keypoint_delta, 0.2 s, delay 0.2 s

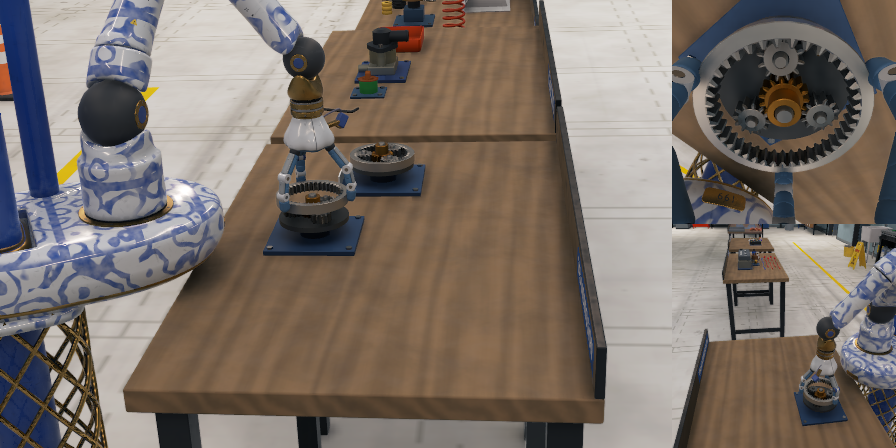R -85 732 1918, -1 100 -1, 31 -1 -95, 126, tips 0 -71 147, 61 35 147, -61 35 147. Base. Camera 821, -2 38 92, 100 6 0

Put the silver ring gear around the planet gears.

R501509500502499485497500514t500530501i460475498m540476498 B500500500
